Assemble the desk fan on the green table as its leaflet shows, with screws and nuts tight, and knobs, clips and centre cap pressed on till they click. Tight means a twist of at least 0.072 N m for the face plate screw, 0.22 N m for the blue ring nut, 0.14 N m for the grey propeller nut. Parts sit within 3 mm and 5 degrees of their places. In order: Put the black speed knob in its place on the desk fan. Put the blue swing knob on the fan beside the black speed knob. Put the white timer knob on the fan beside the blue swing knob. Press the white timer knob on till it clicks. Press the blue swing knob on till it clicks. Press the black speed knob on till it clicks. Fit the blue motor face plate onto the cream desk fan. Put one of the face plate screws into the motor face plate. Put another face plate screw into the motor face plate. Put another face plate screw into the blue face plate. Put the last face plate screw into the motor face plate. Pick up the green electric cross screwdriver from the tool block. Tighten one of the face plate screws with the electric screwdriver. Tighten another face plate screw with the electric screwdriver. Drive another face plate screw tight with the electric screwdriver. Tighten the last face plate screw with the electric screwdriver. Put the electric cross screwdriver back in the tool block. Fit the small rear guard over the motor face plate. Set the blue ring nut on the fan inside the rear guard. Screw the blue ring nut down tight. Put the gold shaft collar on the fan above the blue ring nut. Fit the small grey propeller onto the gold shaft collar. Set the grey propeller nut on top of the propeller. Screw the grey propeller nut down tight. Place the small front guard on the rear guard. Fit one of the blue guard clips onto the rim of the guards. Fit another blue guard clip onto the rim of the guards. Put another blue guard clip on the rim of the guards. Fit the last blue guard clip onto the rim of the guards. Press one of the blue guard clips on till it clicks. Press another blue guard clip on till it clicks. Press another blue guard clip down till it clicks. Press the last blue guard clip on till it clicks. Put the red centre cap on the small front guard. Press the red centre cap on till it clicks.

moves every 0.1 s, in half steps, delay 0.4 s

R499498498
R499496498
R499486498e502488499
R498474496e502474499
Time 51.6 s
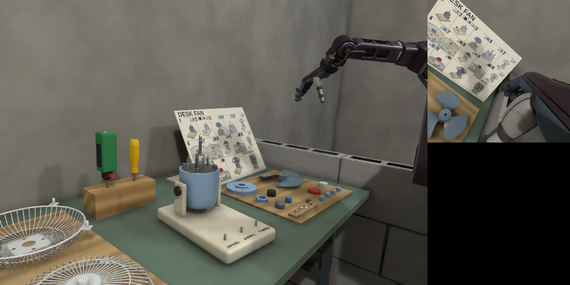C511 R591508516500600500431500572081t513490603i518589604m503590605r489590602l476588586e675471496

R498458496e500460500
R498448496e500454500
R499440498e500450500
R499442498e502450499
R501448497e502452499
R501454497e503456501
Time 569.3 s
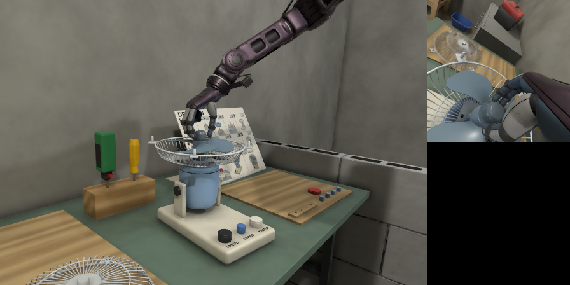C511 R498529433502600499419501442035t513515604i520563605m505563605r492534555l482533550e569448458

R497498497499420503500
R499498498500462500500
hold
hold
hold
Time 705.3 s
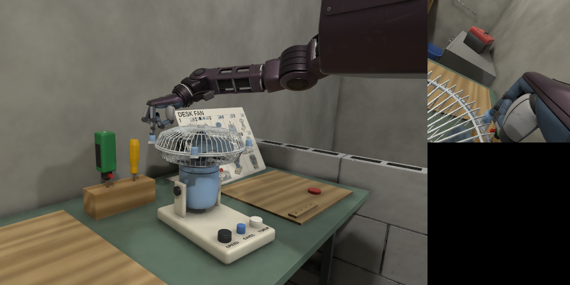C511 R467530435474593476417465456000t517537567i515540604m505536562r491534556l482533550e554488429

R510492509500502496500i500501500
R528470525501506497500i500501500
R550444540502510499500i500502500
R566424552500514500500i500501500
R572428556500516500500e579466543
R575454564500516500500i499500500e577474533
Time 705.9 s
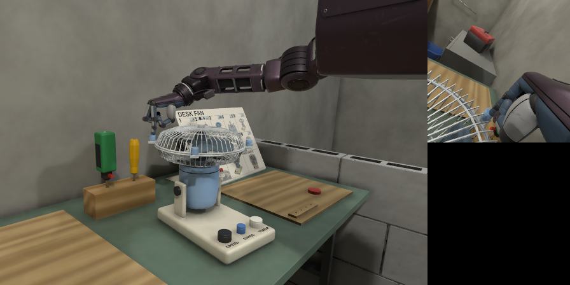C511 R469529437475594476416467457000t517537567i515539604m505536562r491534556l482533550e558488431

R577486569500518500500i499500500
R575522568499518498500i500501501
R569544560500516500500i500502501
R557550547500512500500
R547548539500510500500
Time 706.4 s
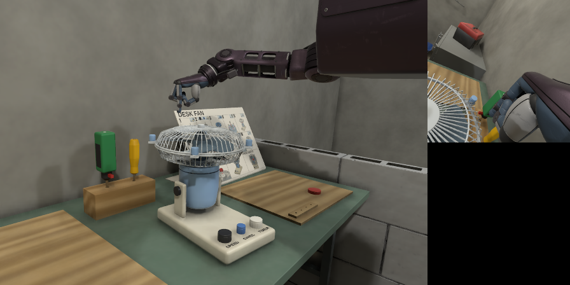C511 R486516452472594481411467468000t517537567i515538604m505536562r491534556l482533550e577482440

R531538528500508500500
R520530517
R509518507
hold
hold
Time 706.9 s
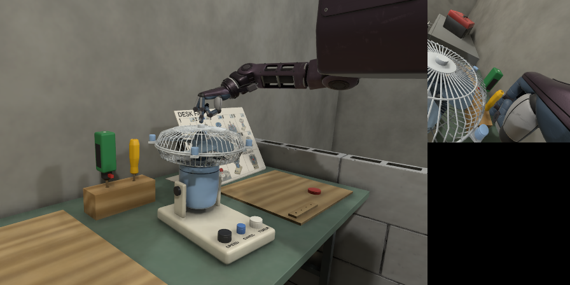C511 R499526463470594483408467478000t517537567i515540605m505536562r491534556l482533550e585487439

hold
R499500494
R498502490
R498508490
R497512493
R498514496
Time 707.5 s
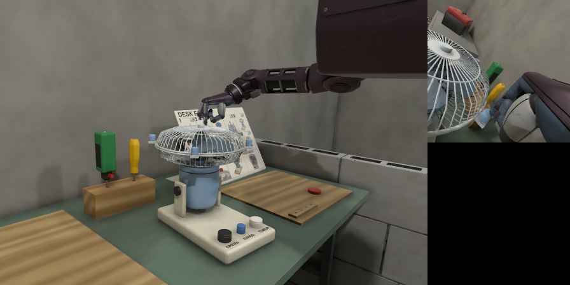C511 R500529465470594483408467479000t517537567i515540605m505536562r491534556l482533550e585488439

R500518496
R501524497
R501528497
R498532496
R498534496i499499500
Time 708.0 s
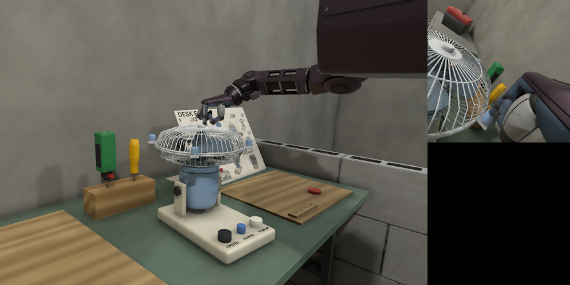C511 R500530464469594483408466479000t517537567i515541605m505536562r491534556l482533550e585489438

R498536496
hold
R497538499499500494500i500497499
hold
Ri500496499
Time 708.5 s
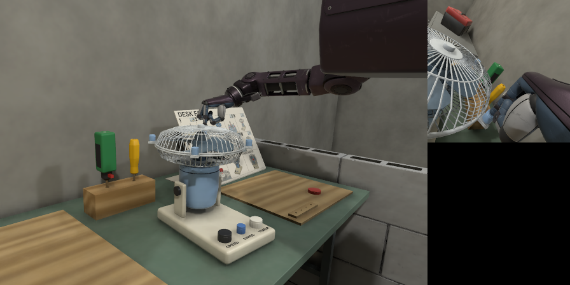C511 R500530464468593484409465479000t517537567i514542605m505536562r491534556l482533550e585489438

Ri500496499
hold
R495504504499500498500i500496499
R496504502500500496500
R497500499500500496500i501495498
R502492495
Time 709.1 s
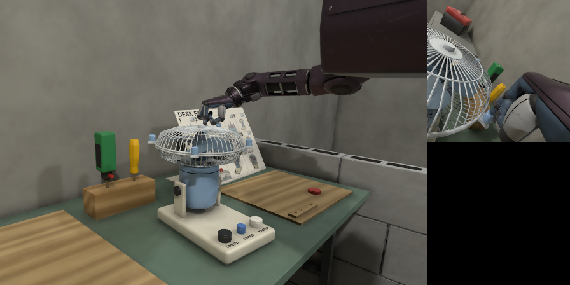C511 R500530464468593484409465479000t517537567i514542605m505536562r491534556l482533550e584489438

R502482495
R500482496i500498499
Ri499500500
Ri500501500
Ri500502501
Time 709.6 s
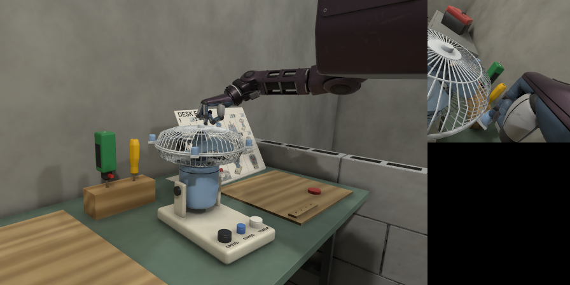C511 R500529464470594484408467479000t517537568i515537603m505536562r491534556l482533550e586488438

hold
Rt500501502i499504502m500500501
Rt500499514i499515504m500501510
Rt498485532i500531504m499512529
Rt496461534i502542501m499531539
Rt496457523i504534499m500549532
Rt497466506i505521497m501538515
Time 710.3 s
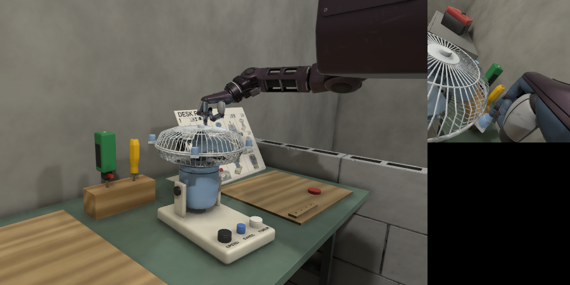C511 R500527464470594484408467479000t517537568i515539604m505536563r491534556l482533550e586488439

Rt499483499i504512497m501523502
Rm501511499l501500500
Ri501506498
R506498499499502498500t500511501i500491500m500489500
R521494504498510496500t500515501i500488501m500488500
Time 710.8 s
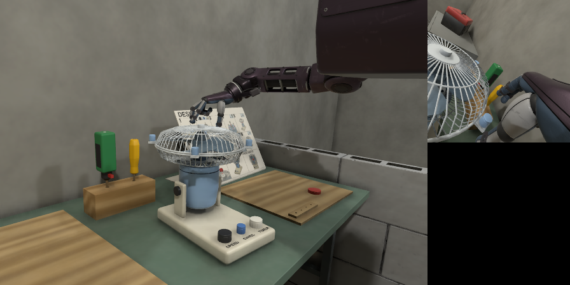C511 R500527463470594484408467479075t513494604i518582606m505582606r491534556l482533550e586488439

R544492512499520494500i500489500m500488500
R568492517499532492500t500503500i500501500m500499500
R583492521499538492500t500510500i500496500m500494500r500500498l500500499
R590492523497542493500t500503500i500499500m500499500r500500499l500501500e601472496
R591492524496542491500t500512500i500494500m500495500r500500499l500500499
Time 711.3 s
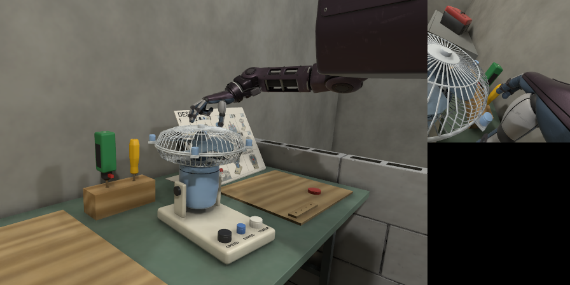C511 R502527464471594484407468483064t513501605i520577606m505578605r491534556l482533550e591487439

R591492524496542491500t500496500i500499500m500500499r500500501l500500501
R589496525497542488500m500500499
R591502524497544488500m500501500
R592508526497544488500
R591516524498542490500
